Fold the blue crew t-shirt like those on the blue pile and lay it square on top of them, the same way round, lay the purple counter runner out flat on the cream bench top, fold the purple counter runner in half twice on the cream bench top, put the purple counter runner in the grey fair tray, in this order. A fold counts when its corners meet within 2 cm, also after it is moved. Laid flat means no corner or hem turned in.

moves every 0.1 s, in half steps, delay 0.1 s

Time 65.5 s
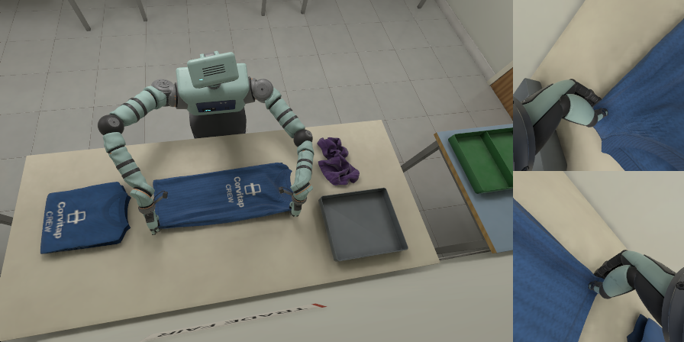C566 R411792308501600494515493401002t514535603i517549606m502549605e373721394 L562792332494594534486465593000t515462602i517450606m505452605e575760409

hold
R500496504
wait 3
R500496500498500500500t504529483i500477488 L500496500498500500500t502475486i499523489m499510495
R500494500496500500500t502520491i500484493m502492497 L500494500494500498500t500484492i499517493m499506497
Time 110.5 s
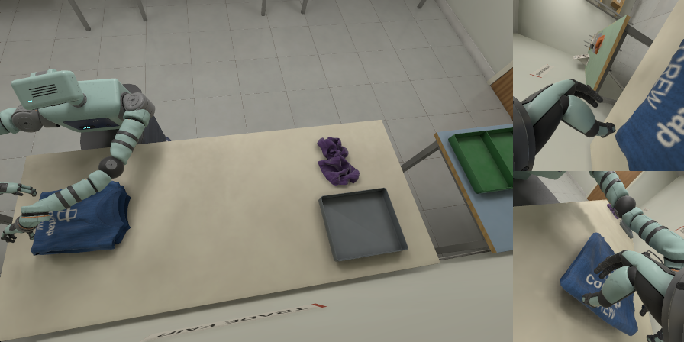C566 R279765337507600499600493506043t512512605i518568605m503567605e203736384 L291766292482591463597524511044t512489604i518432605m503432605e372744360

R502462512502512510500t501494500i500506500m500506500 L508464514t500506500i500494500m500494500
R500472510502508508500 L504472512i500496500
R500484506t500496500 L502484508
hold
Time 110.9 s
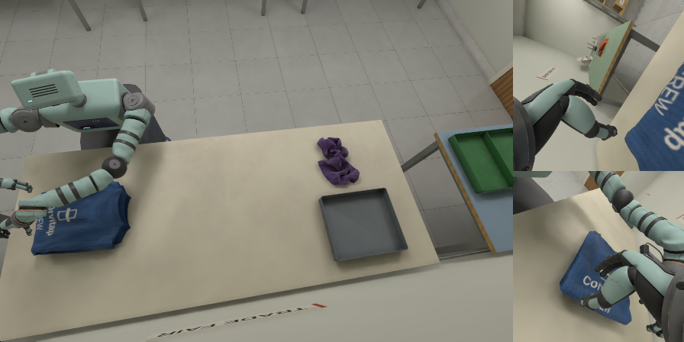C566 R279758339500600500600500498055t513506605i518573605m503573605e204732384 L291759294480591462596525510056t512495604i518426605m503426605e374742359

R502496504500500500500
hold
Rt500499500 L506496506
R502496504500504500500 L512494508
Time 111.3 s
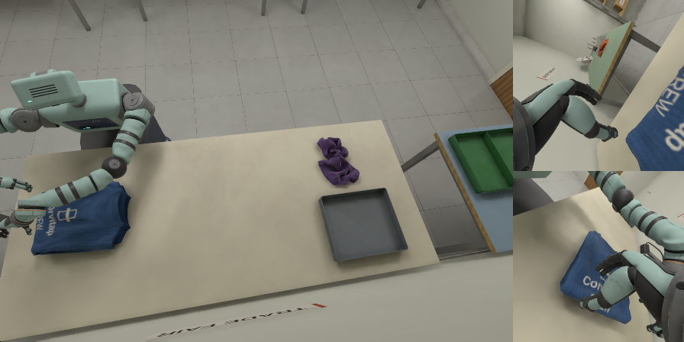C566 R279757339500600500600500498057t513505605i518574605m503574605e204732384 L292759295480591463596525510057t512496604i518426605m503426605e375743359

R504494504500508500500t500499500i500501500m500501500 L522492510502498500500t500501500i500499500m500499500
R504490506500512500500t500499500 L532490516504496500500
R506486508500516500500t500498500i500502500m500502500 L542488520504494500500t500502500i500498500m500498500
R508484510500520500500 L554484524506492498500
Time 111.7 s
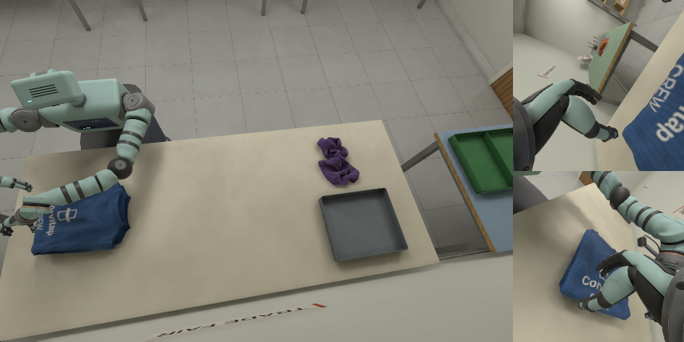C566 R280756340500600500599500489059t513503605i518575605m503575605e203730386 L298758297482591464596525514059t512497604i518425605m503425605e383743358

R508484510500524500500t500497500i500503500m500503500 L564484526510492498500t501502500i500498500m500498500
R508482512500528500500 L570482530510490498500i500498500m500498500
R508480512500528500500t500497500i500503500m500503500 L574480530510490498500t500502500i500498500m500498500
R510480512500528500500 L576480532510490496500t500503500i500498500m500498500
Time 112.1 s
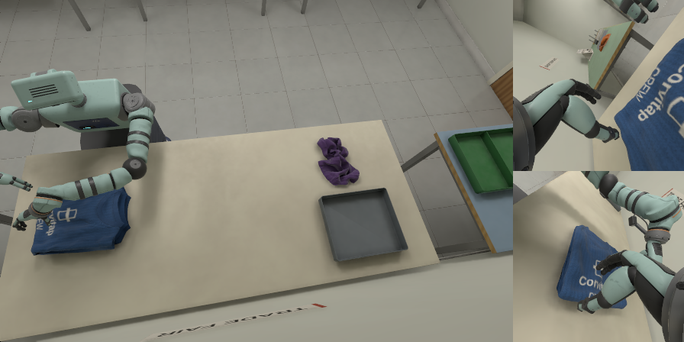C566 R282753341500600500596500472064t513501605i518578605m503578605e203725390 L311755302485594468595523521063t513498604i518423605m503423605e394743358

R510480512498530500500t500498500i500502500m500503500 L576480532512490496500m500498500e566480514
R508480512498530500500 L576482530512490498500t500503500i500498500m500498500
R508480514500530500500t500498500i500502500m501502500 L576480530512490498500i500498500m500498500
R508482512500530500500 L576480530510488496500t500502500i500497500m500497500
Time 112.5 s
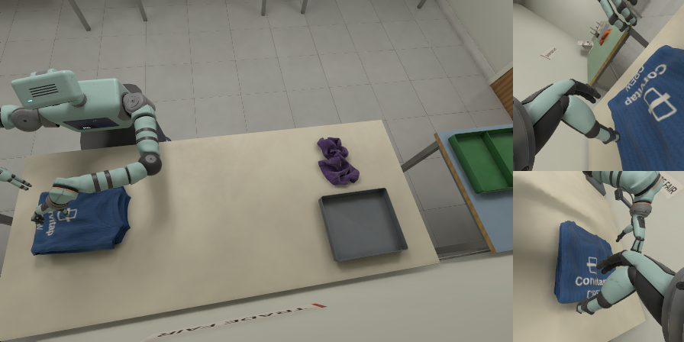C566 R284749344500600500585500448070t513498605i518581606m503581605e203719395 L329751310489596475593518532069t513502604i518420605m503420605e414739363

R508482512500528500500t500497500i500503500m500502500 L576480530510488496500t500502500
R508482512500528500500m500502500 L576480532512490498500t500502500i500497500m500497500
R508480512500530500500t500497500i499502500m500503500 L576480532512490498500t500502500
R510480512500530500500 L578480530512490496500t500502500i499498500m500498500
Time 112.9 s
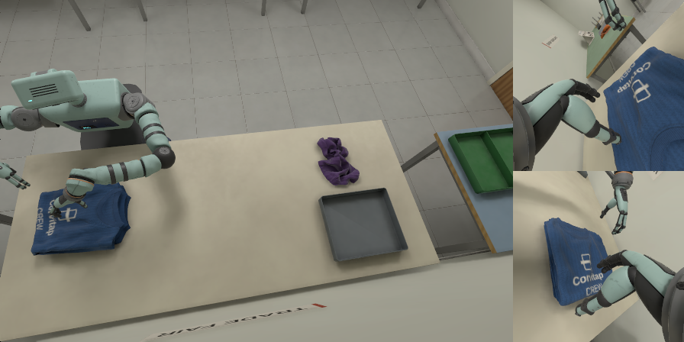C566 R286745346500600500572500430076t512495605i518584605m504583605e204721392 L346748317493598482590514541075t513505604i518417605m503417605e427735370

R510480512500530500500t500498500i500502500m500503500 L578480530510490496500t500502500i499498500m500498500
R508482512500530500500 L576480530510490498500t500502500i500498500m500498500
R508480512500530500500t500498500i500502500m500503500 L576480530512488498500t500502500m500498500
R510480512500530500500 L576480530512488496500t500502500i500499500m500497500
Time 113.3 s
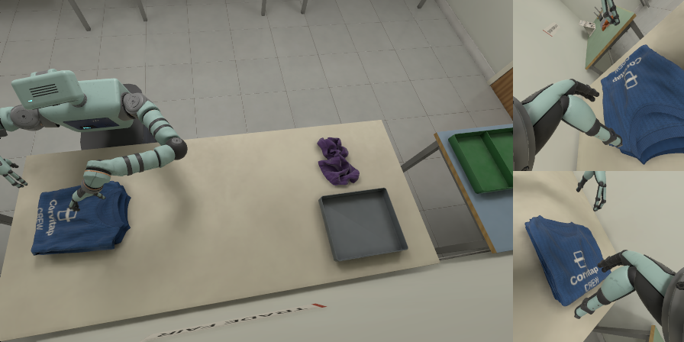C566 R287742348500600500556500417080t512493604i518586605m504586605e205722386 L360745322496599488587510548080t512507604i518414605m503415605e436732377

R510482512500528500500t500498499i500502499m500502500 L576480530510490496500i500498500
R508482512500528500500 L570480530510490498500t500502499m500498500
R508482512500526500500t500498500i500503499m500502500 L564482528510490498500i500499500m500498500
R508484510502522500500i500504499 L556486524508492498500i500498499
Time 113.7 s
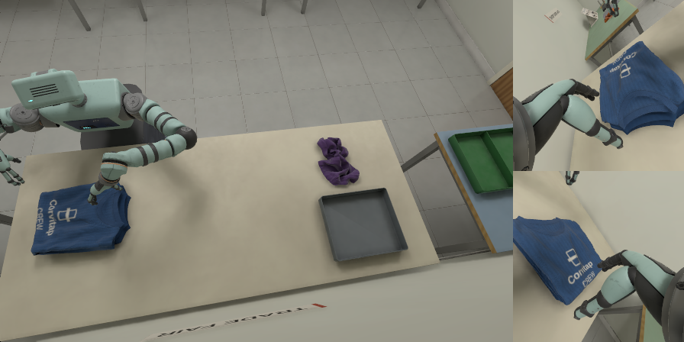C566 R289738350500600500535499406081t512491603i518585606m504588605e211719378 L378741330499600496582503556081t512509603i518413605m503412605e447728389

R506488508502518500500m500501500 L546488518506494498500
R504490506500514500500 L534488514506496498500t500501500i500498499
R502492504498510500500 L524490510504496498500
R500494504t500499500 L512494506i500499500
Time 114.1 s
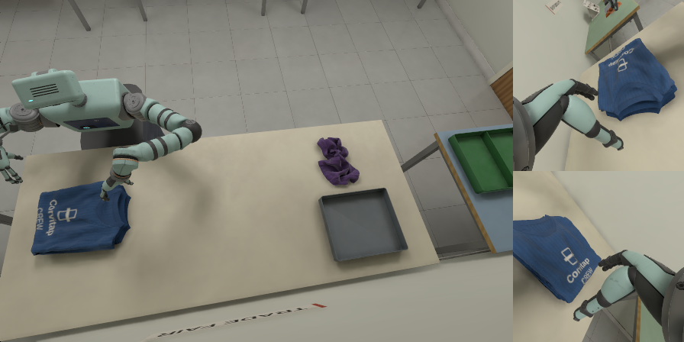C566 R290736351500600500525500403081t512490603i518589604m504589605e213717375 L386739333500600500581501559081t512511603i518411604m503411605e449726394

hold
hold
hold
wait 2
L498498502
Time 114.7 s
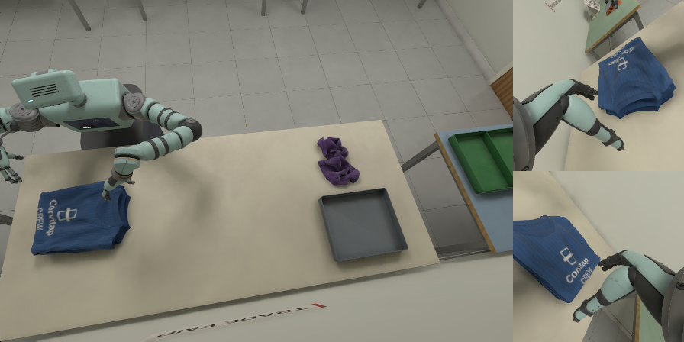C566 R290736351500600500524500403081t512489603i518589604m504589605e214716375 L387739333500600500580500560081t512511603i518411604m503411605e450726395

hold
hold
hold
B500501500
B500505500
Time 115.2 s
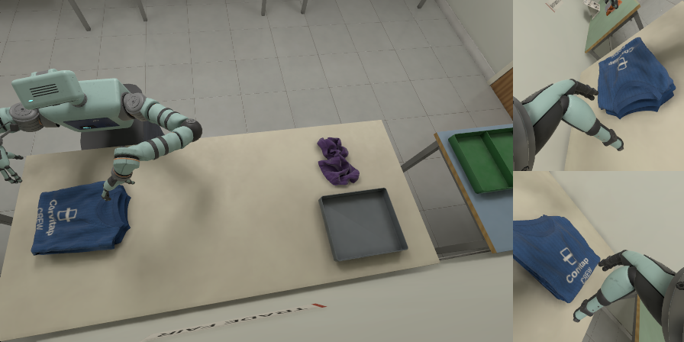C566 R290736351500600500524500403081t512489603i518589604m504589605e214716375 L387739333500600500580500560081t512511603i518411604m503411605e450726395

L500498502 B499510500
L504498502 B499515499
B499520499
B498525500
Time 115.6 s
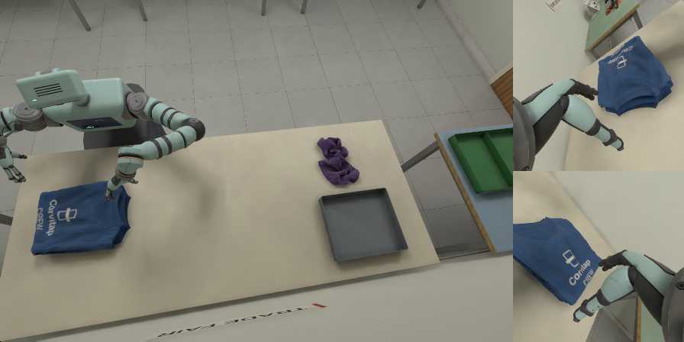C566 R296736352500600500524500403081t512489603i518589604m504589605e220716376 L392739334500600500580500560081t512511603i518411604m503411605e456726396

B498530500
B498535499
B497539499
B497543499
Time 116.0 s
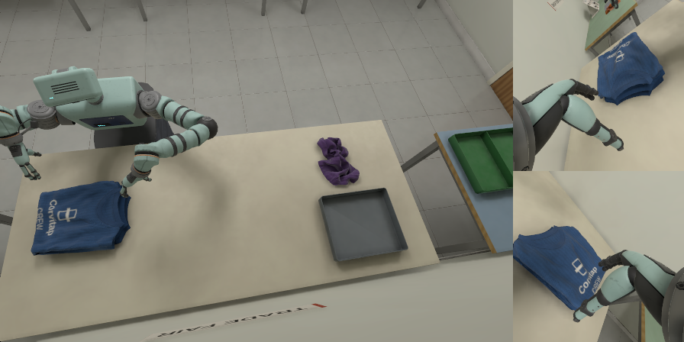C566 R310736356500600500524500403081t512489603i518589604m504589605e234716380 L407739337500600500580500560081t512511603i518411604m503411605e471726399

B497548499
B496552499
B496555499
B496558499
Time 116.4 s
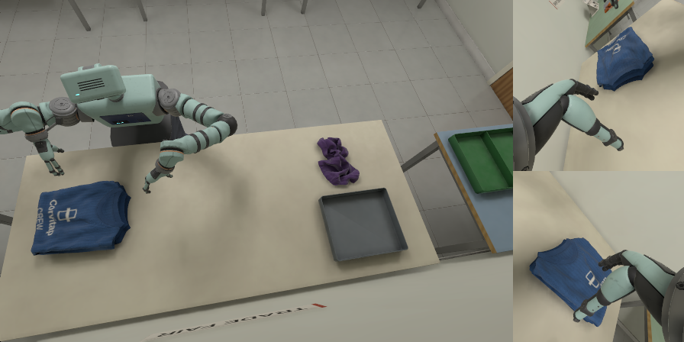C566 R332736361500600500523500403081t512489603i518589604m504589605e256716385 L428739342500600500580500559081t512511603i518411604m503411605e492726404

B496561499
B496564499
B495566499
B495568499
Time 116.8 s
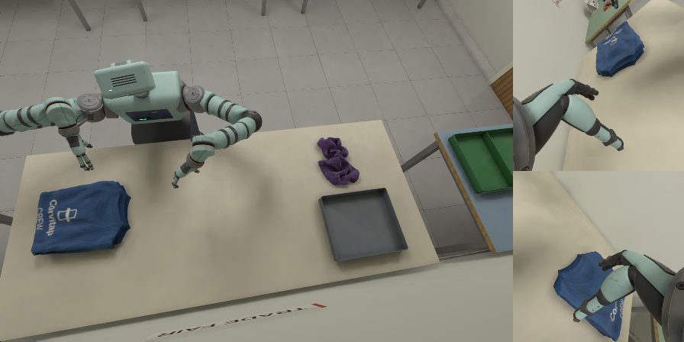C566 R359736367500600500523500403081t512489603i518589604m504589605e283716392 L455739348500600500581500559081t512511603i518411604m503411605e520726410

B495570499
B495572498
B495572498
B496573499
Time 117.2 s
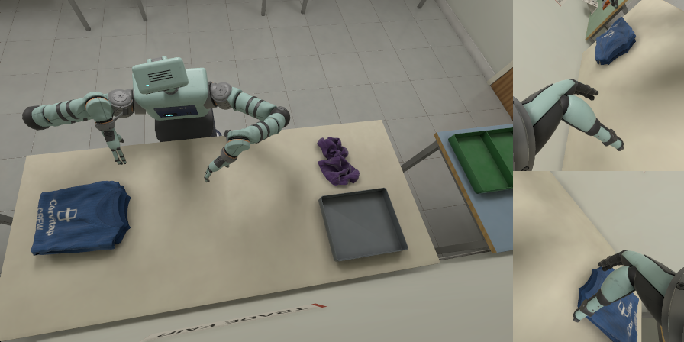C566 R390736375500600500522500403081t512489603i518589604m504589605e314716400 L486739355500600500581500559081t512511603i518411604m503411605e550726416

B495573499
B495573499
B495572499
B495571498
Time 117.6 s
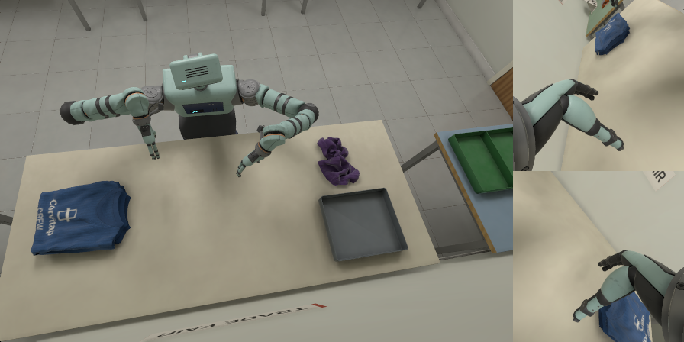C566 R422736381500600500522500402081t512489603i518589604m504589605e345716407 L517739361500600500581500558081t512511603i518411604m503411605e582726422

B495571498
B496569499
B496567499
B495565499
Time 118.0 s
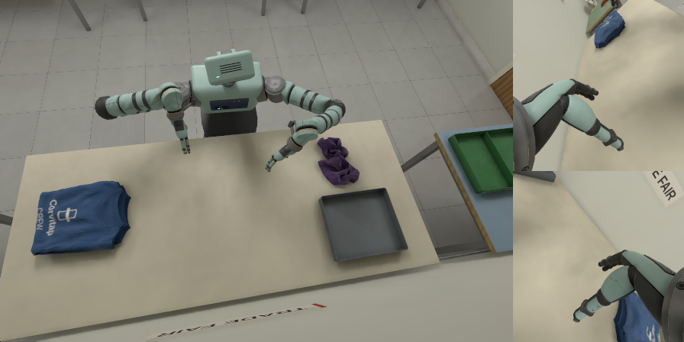C566 R451736388500600500522500402081t512489603i518589604m504589605e375716413 L547739367500600500581500558081t512511603i518411604m503411605e612726428

B496562499
R498496504500500500500 B496559499
B496555499
B496552499
